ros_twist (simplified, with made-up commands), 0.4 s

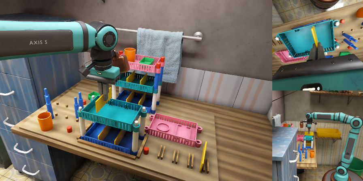R 540 -110 211, 1 0 -100, -24 97 0, 4. Camera 111 -514 563, 75 46 -48, 55 -84 5

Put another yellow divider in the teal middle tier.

twist: {linear: {x: 0.000, y: -0.001, z: -0.022}, angular: {x: 0.00, y: 0.00, z: 0.00}}
gripper: {position: 0.000}
